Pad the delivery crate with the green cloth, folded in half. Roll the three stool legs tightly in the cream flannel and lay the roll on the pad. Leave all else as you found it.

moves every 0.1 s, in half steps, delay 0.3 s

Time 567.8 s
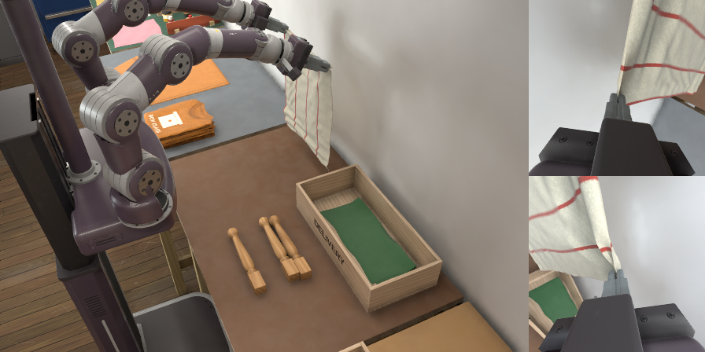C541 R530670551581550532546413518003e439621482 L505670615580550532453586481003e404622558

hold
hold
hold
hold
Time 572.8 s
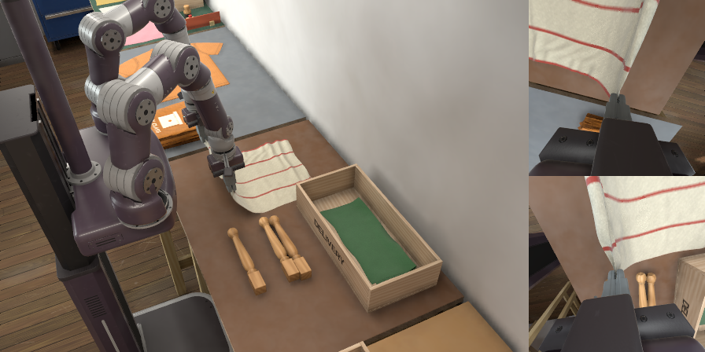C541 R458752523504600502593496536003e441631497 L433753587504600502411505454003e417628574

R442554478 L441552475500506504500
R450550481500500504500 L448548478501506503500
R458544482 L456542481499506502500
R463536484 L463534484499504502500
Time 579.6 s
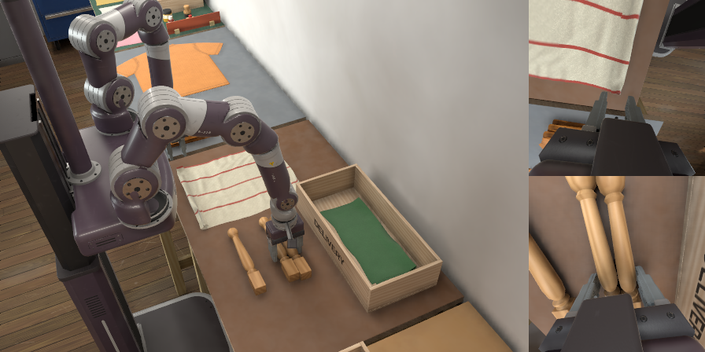C541 R496779479500600500593500536065e473655472 L409762578500600500407500464035e407635575

R498498499500500500460
R498498499500500500460
hold
hold
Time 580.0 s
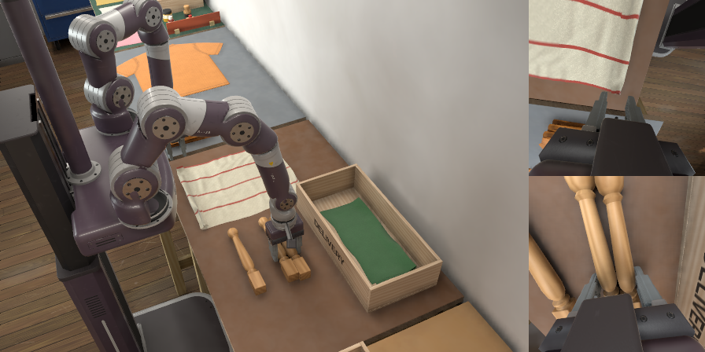C541 R496779479500600500593500536061e473655472 L409762578500600500407500464035e407635575

hold
hold
hold
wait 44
R496474505
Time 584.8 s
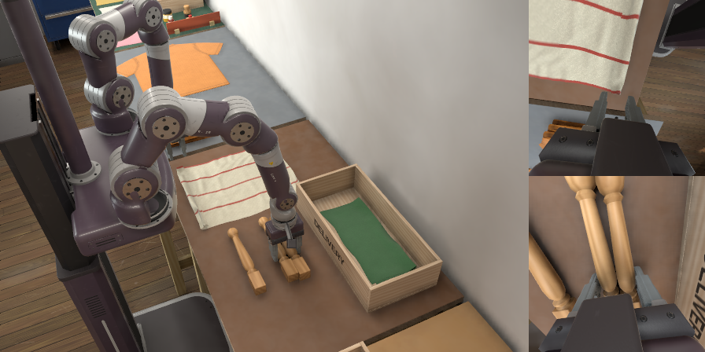C541 R496779479500600500593500536060e473655472 L409762578500600500407500464035e407635575

R492452516
R481450538
R471462558
R462476577
R457490590
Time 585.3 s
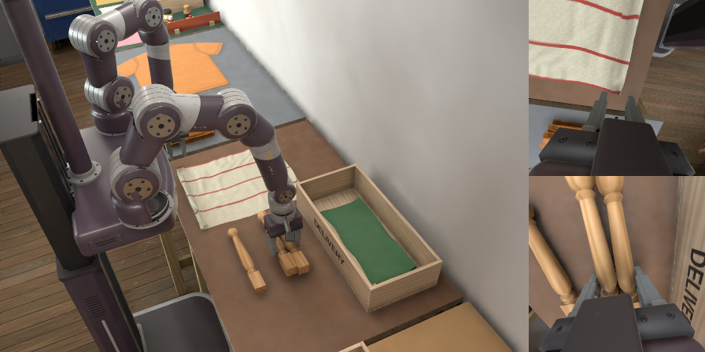C541 R494771483500600500593500536060e470649475 L409762577500600500407500464035e407635575

R454496596
R453498595
R451498595
R452498597
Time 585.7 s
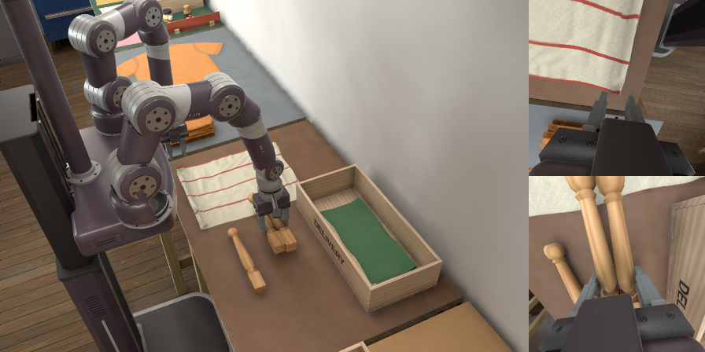C541 R486769502501600499593500536060e463646487 L409762578500600500407500464035e407635575

R454496598
R452498597
R451498595
R453498593
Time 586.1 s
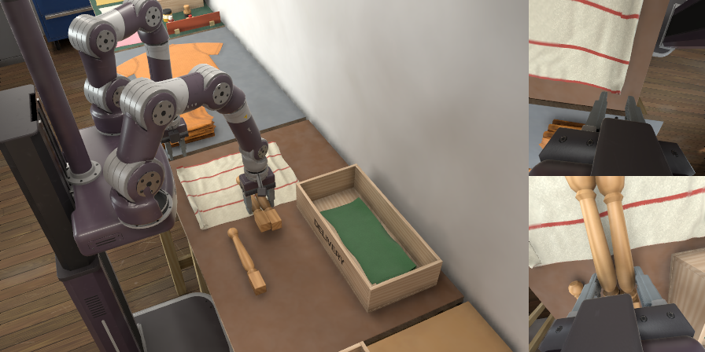C541 R476769522501600499593500536060e455648500 L409762578500600500407500464035e407635575

R459504585
R464512572
R474526552
R485534533
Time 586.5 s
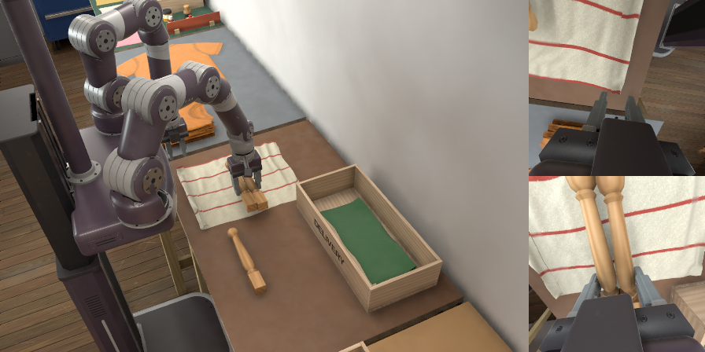C541 R466769542500600499593500536060e448653510 L409762578500600500407500464035e407635575

R494530517
R497522507
R497516501
R499510497
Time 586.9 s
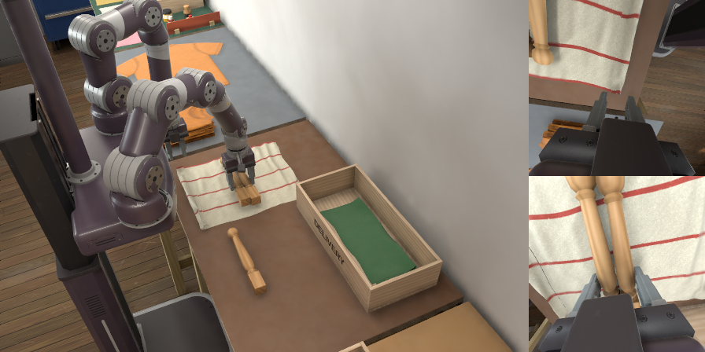C541 R463776550500600499593500536060e445660516 L409762578500600500407500464035e407635575

R499504497
hold
hold
hold
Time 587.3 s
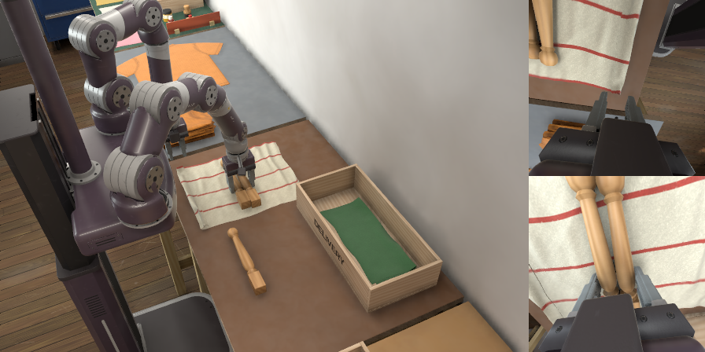C541 R462779551500600500593500536060e446663516 L409762578500600500407500464035e407635575

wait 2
R499498497502500501510
R499498497502500501509
hold
R499494497
R499488497
R499478497
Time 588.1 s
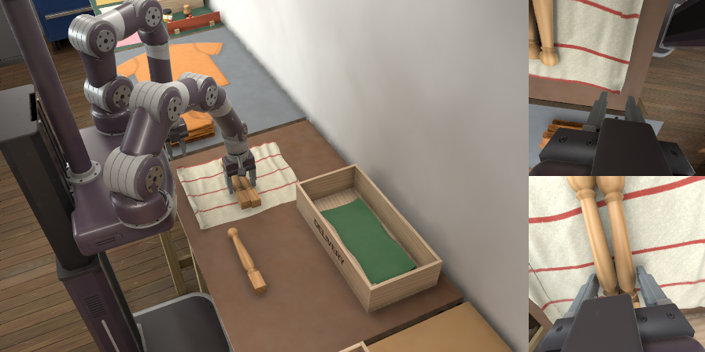C541 R462779551500600500593500536069e446663516 L409762578500600500407500464035e407635575

R501458496e492470486 Le502500501
R502442488
R504446461
R506462434498500499495
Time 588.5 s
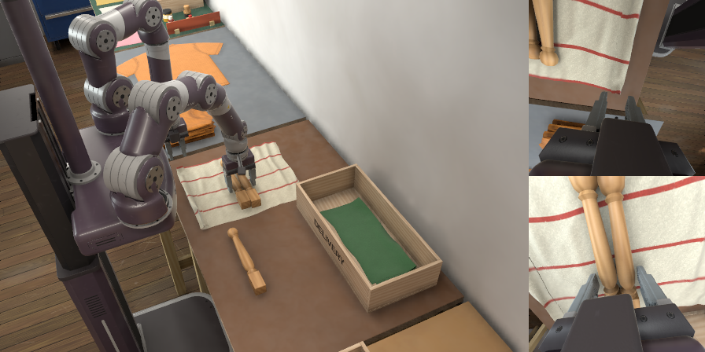C541 R462775551500600500593500536069e445659514 L409762578500600500407500464035e408635575

R509480409
R509492394500500500497
R507496387
R506498384497500501497
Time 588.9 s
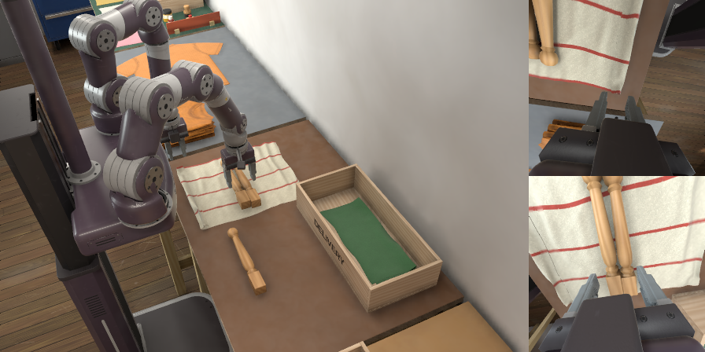C541 R464765541500600501593499536064e446648507 L409762578500600500407500464035e408635576

R506498384
R506498384498500499496
R506498384
R508498385498500499497
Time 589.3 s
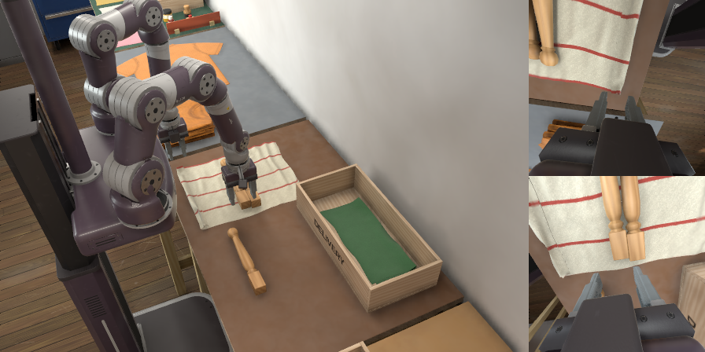C541 R465765517500600501593500536058e450642495 L409762578500600500407500464035e408635576

R508498385
R506498384498500499497
R507498383
R507498391
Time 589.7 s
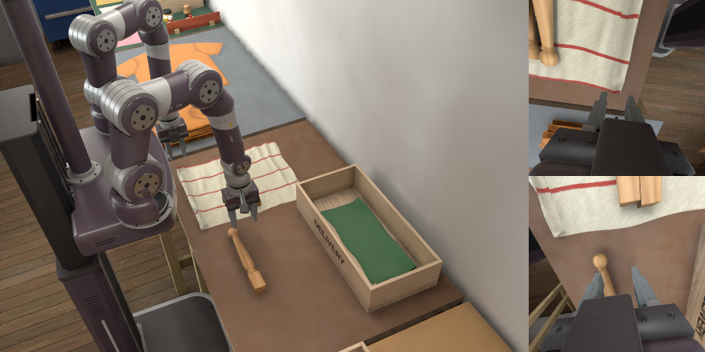C541 R467764493500600501593500536051e455638481 L409762578500600500407500464035e408635576

R502500432
hold
R505496498
Re439508485
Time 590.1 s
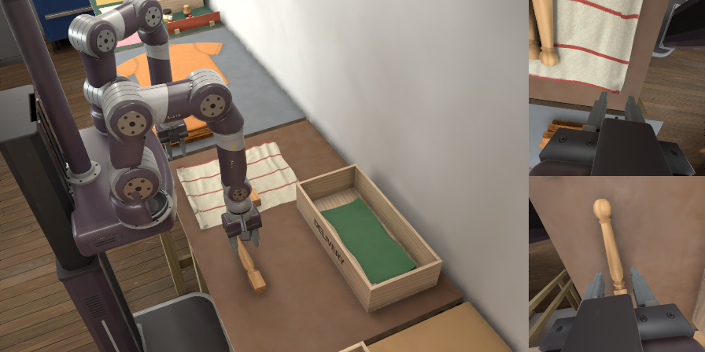C541 R468764470500600500593499536048e463637468 L409762577500600500407500464035e408635576

hold
hold
hold
R501522498
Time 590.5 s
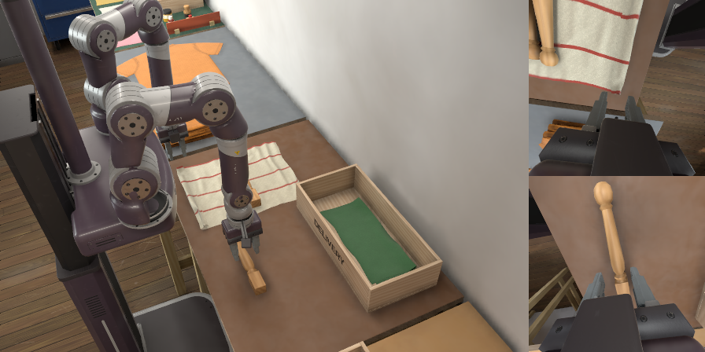C541 R469764469500600500593500536048e461637467 L409762578500600500407500464035e408635576

R503544499
R503548499e526548506
R501542498e531540510
R501538498
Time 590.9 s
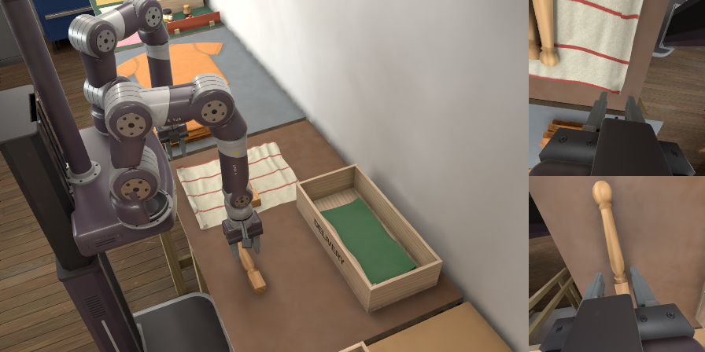C541 R469767469500600500593500536048e463642467 L409762578500600500407500464035e408635576

R498534499
R498518499
R498504499
hold
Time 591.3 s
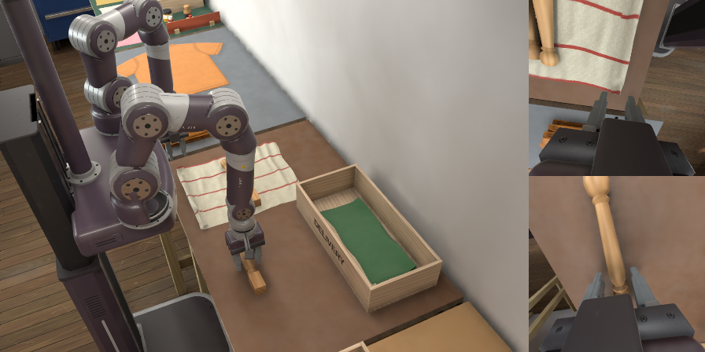C541 R469777469500600500593500536048e468650469 L409762578500600500407500464035e408635575

R498498499500500500460
R498498499500500500460
R498500499500500500460
R498500499500500500490
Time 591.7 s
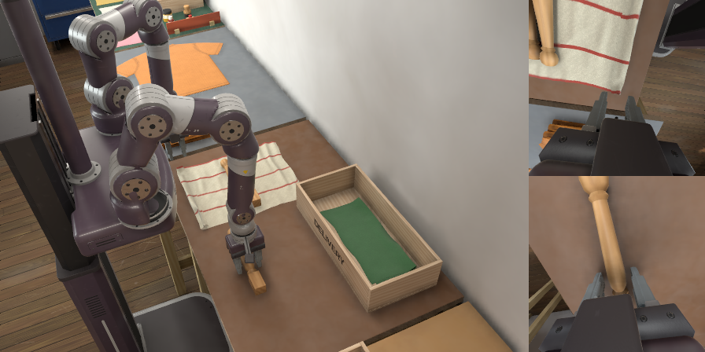C541 R469779469500600500593500536048e469651469 L409762578500600500407500464035e408635575

R498500499500500500490
R498500499500500500490
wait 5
Re509500504
hold
R500484500
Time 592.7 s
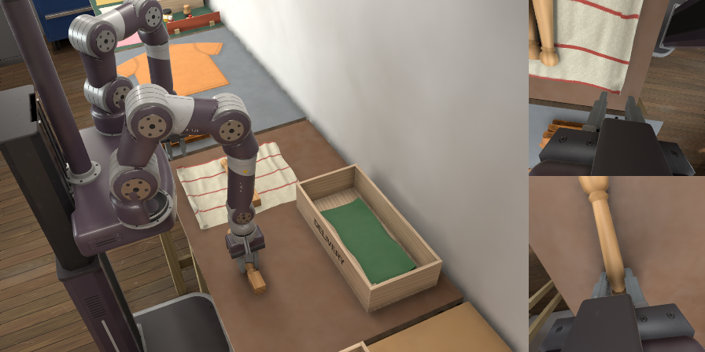C541 R469779469500600500593500536029e469651469 L409762578500600500407500464035e408635575

R500458504
R499440515
R496434528
R494446549
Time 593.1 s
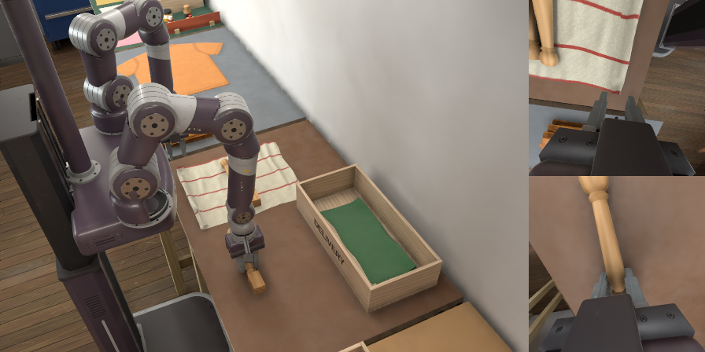C541 R469776469500600500593500536029e468647469 L409762578500600500407500464035e408635576

R495468573
R493486590e459494557 Le502500501
R492492600498500499500
R490494610
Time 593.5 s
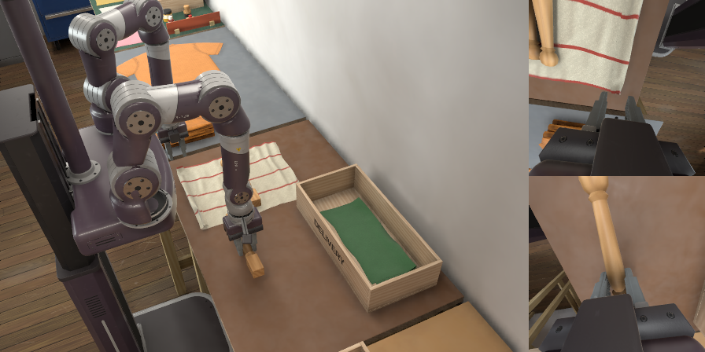C541 R468764478500600500593500536029e461637477 L409762577500600500407500464035e408635576

R487494613
R485498612
R487498613502500501500
R487496613
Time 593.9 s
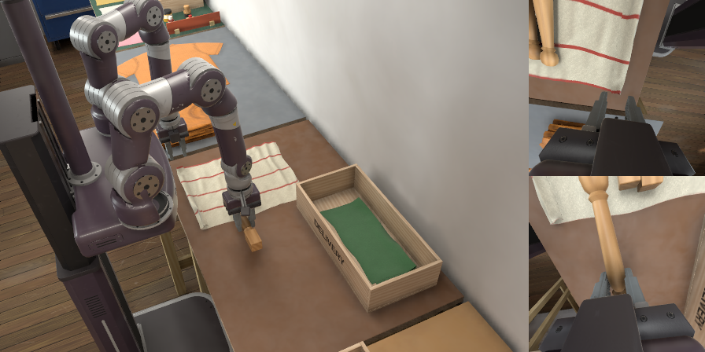C541 R467763499501600498593500536029e453638490 L409762578500600500407500464035e408634576

R489496613502500501500
R489496612
R489498607
R491504597500500500500
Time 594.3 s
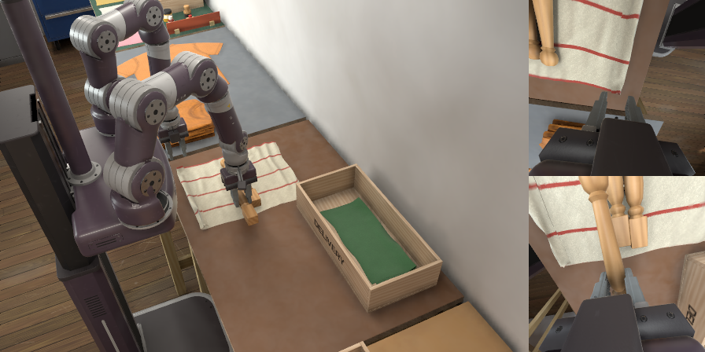C541 R465763524501600497593500536029e447642503 L409762578500600500407500464035e408635576

R493518574
R496526550
R496524526
R498518512
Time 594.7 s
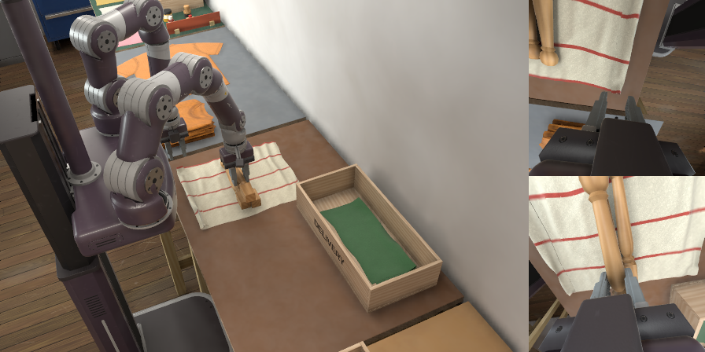C541 R463764545501600496593501536029e445650513 L409762578500600500407500464035e408635576

R499516502
R499510497
R499504497
hold
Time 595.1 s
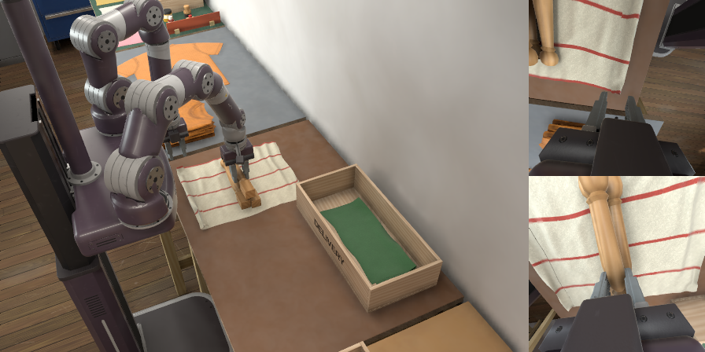C541 R462769551501600497593500536029e445655516 L409762578500600500407500464035e408634576

hold
R499498497502500501510
R499498497502500501504
hold
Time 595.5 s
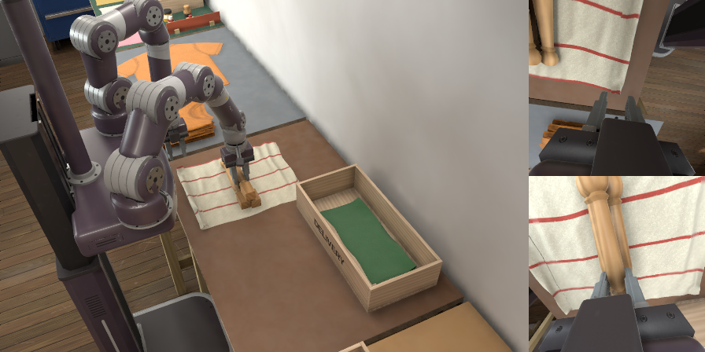C541 R462770551501600497593500536029e445656516 L409762578500600500407500464035e408635576

hold
R499498497501500498503
hold
hold
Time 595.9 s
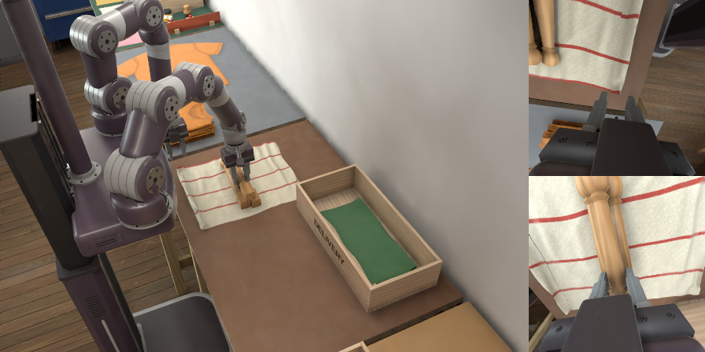C541 R462770551501600498593500536033e445655516 L409762578500600500407500464035e408635576

R499492497
R499482497
R499462497
R499444497
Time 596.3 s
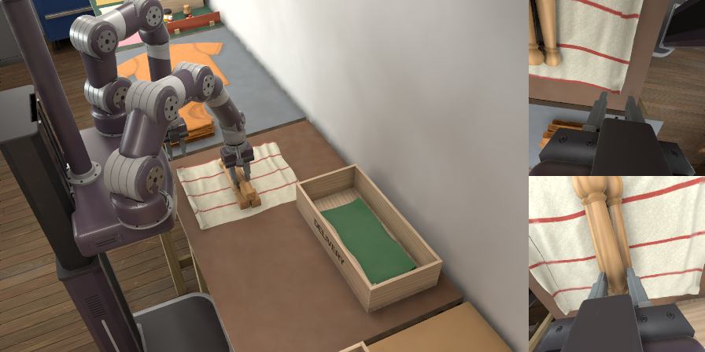C541 R462770551501600498593500536036e445655516 L409762578500600500407500464035e408635576

R483452478
R464474454
R452490436499500502500
R446500428501500503503
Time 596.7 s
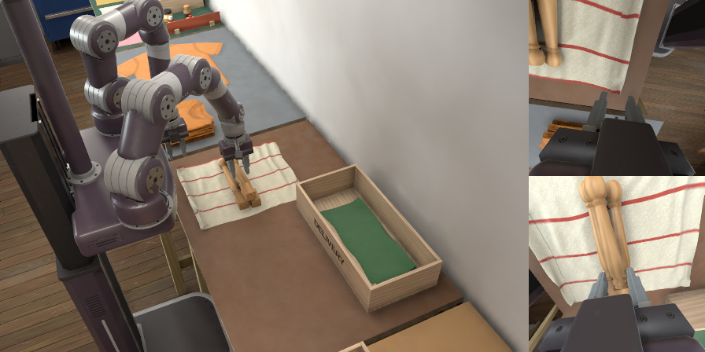C541 R461761549501600498593499536036e443646513 L409762578500600500407500464035e408635576

R443504426
R441504424
R441504424
R441506424501500503500
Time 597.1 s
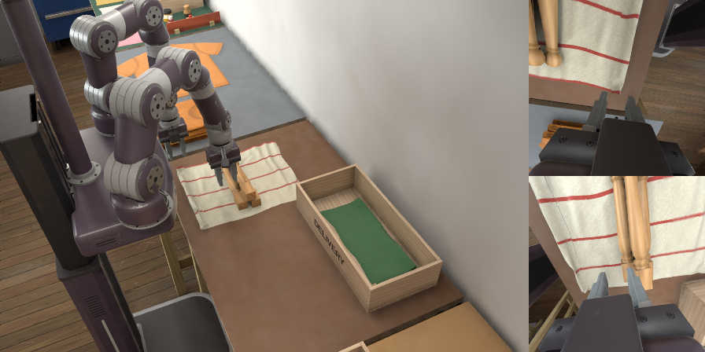C541 R450760535501600499593499536039e438640507 L409762578500600500407500464035e408635576

R441506424
R443504426
R462502449
R485500477500500500500
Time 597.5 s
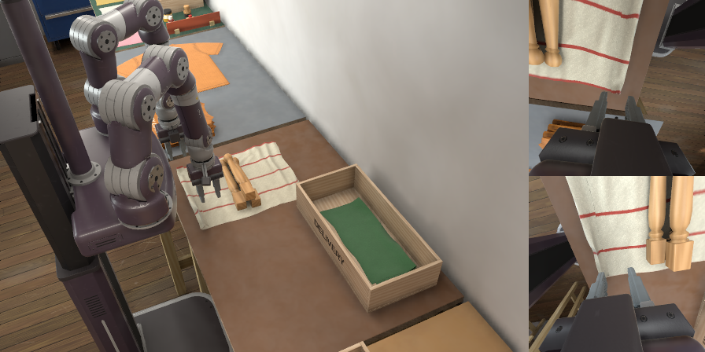C541 R438761519500600500593500536039e432636502 L409762578500600500407500464035e408635576

hold
R500500500
hold
hold
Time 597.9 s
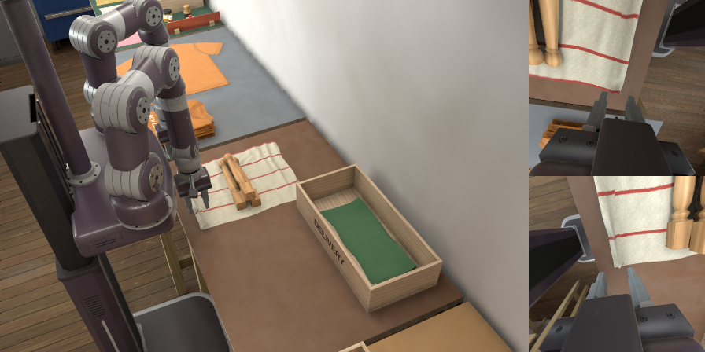C541 R433761512500600500593500536039e429635500 L409762578500600500407500464035e408635576

R517490522500500500511
R534480545500500500521
R541476554
R543478555500500500509
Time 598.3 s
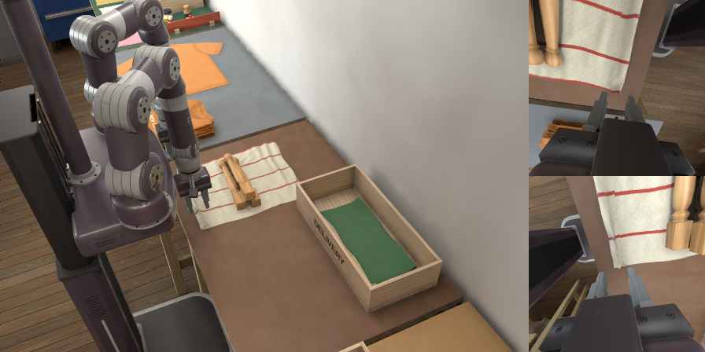C541 R434761514500600500593500536050e430635501 L409762578500600500407500464035e408635576

R543482555
R543488555501500498508
R543496555
R542502557500500500509
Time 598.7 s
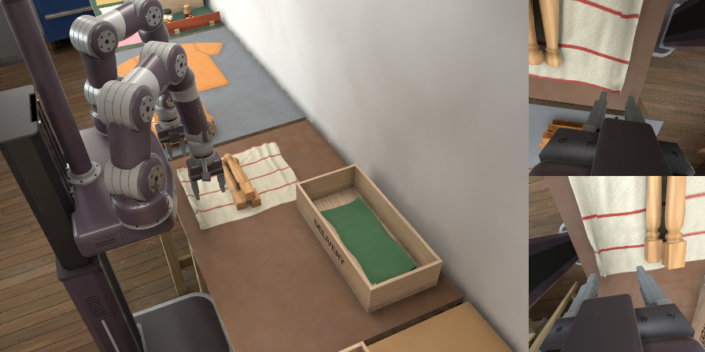C541 R443756527500600500593500536069e434634503 L409762578500600500407500464035e408635576

R542504557
R544504558503500499508
R543504555
R538504551
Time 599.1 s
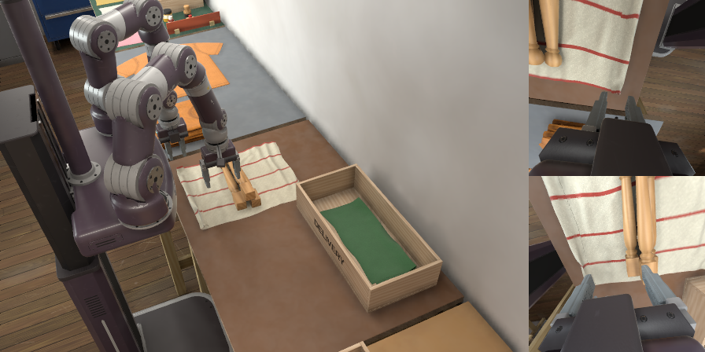C541 R452757539499600499593501536086e439639508 L409762578500600500407500464035e408635576

R525502531
hold
hold
R497498497
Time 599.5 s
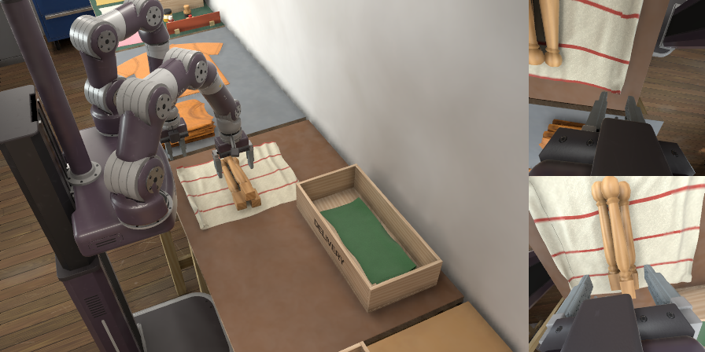C541 R460758550500600500593501536094e443644512 L409762578500600500407500464035e408635576

hold
hold
R499524502
R499550504
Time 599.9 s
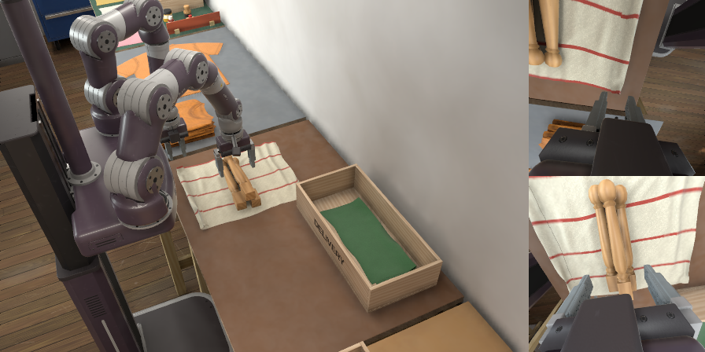C541 R460758550500600500593500536094e443644512 L409762578500600500407500464035e408635576

R499556502
R500550500
R500544500
R500538500
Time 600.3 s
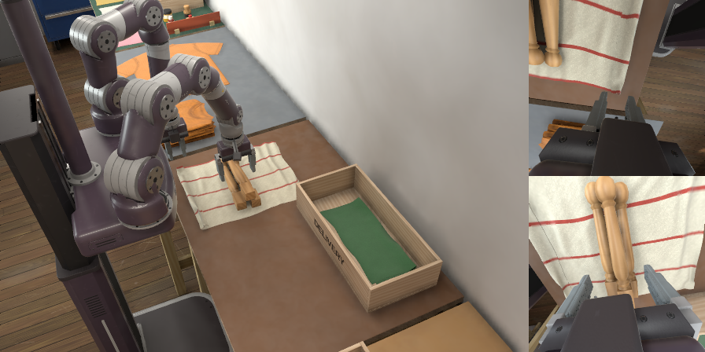C541 R460766551500600500593500536094e444651515 L409762578500600500407500464035e408635576

R499534497
R499528497500500500490
R499518497
R500506500503500499493
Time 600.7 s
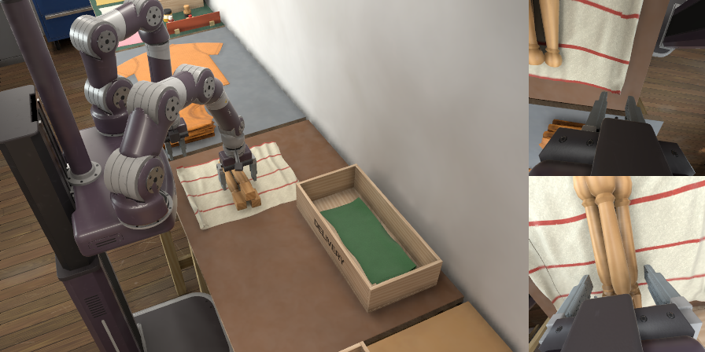C541 R460775551500600500593500536094e445659517 L409762578500600500407500464035e408635576

R499502497
R499500497500500500496
R501500498
R503498499500500500497
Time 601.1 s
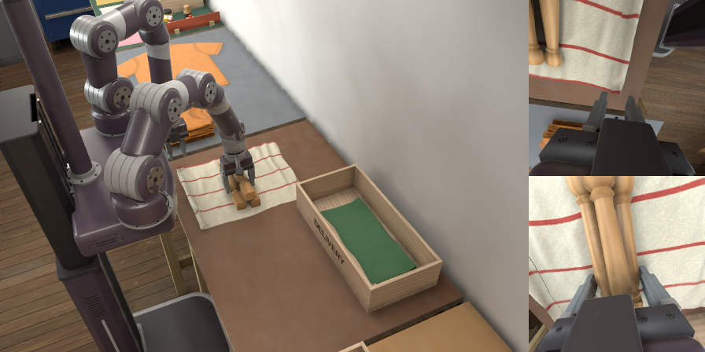C541 R460778551500600500593500536077e445661518 L409762578500600500407500464035e408635576

R503498499
R503498499500500500497
R502498501
R502498501500500500496
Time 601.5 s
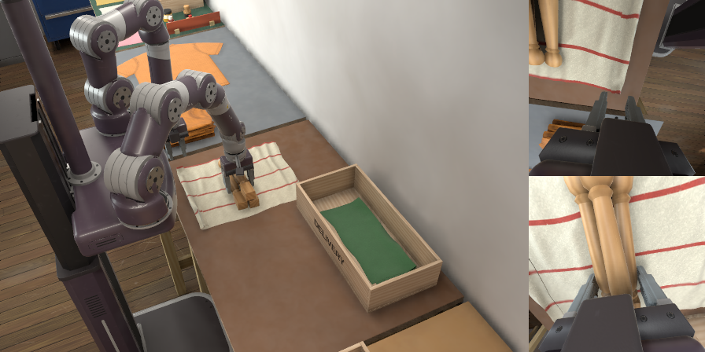C541 R461778551500600500593500536070e445662518 L409762578500600500407500464035e408635576

R503498499
R503498499
hold
hold
